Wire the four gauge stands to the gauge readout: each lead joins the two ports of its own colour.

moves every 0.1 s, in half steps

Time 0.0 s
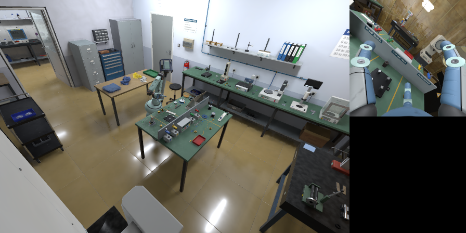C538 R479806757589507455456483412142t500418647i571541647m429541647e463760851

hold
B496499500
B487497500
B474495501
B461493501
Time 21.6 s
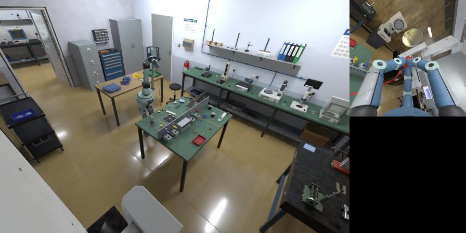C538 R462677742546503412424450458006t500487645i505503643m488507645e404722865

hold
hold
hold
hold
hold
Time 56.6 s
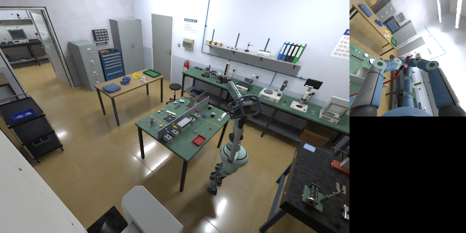C538 R626677701448503585573450547007t500487645i506503642m487508645e692722582

hold
hold
hold
hold
hold
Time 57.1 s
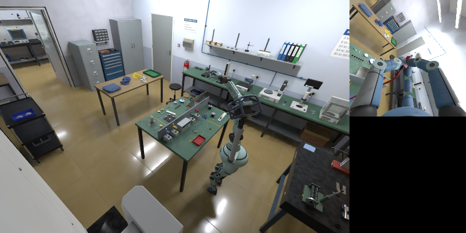C538 R626677701448503585573450547007t500487645i506503642m487508645e692722582

hold
hold
hold
hold
hold
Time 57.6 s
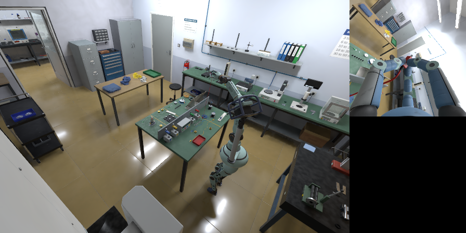C538 R626677701448503585573450547007t500487645i506503642m487508645e692722582

hold
hold
hold
hold
hold
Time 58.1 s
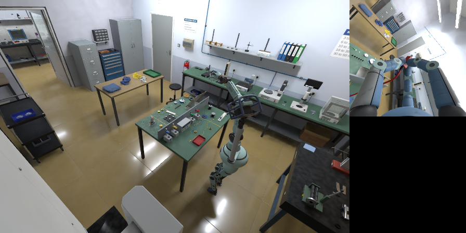C538 R626677701448503585573450547007t500487645i506503642m487508645e692722582

hold
hold
hold
hold
hold
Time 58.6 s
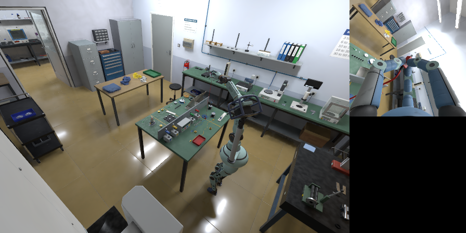C538 R626677701448503585573450547007t500487645i506503642m487508645e692722582

hold
hold
hold
hold
hold
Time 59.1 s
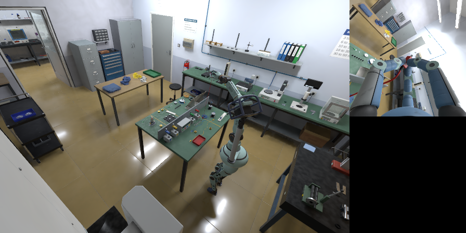C538 R626677701448503585573450547007t500487645i506503642m487508645e692722582

hold
hold
hold
hold
hold
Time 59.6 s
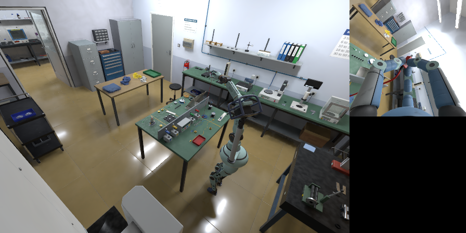C538 R626677701448503585573450547007t500487645i506503642m487508645e692722582

hold
hold
hold
hold
hold
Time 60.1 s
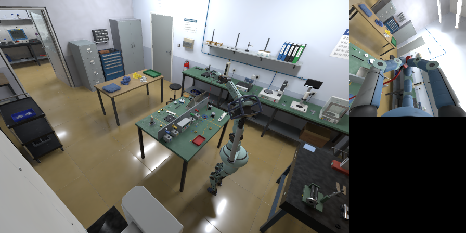C538 R626677701448503585573450547007t500487645i506503642m487508645e692722582

hold
hold
hold
hold
hold
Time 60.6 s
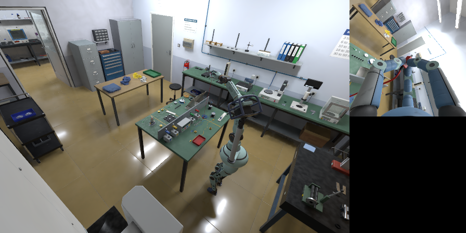C538 R626677701448503585573450547007t500487645i506503642m487508645e692722582

hold
hold
hold
hold
hold
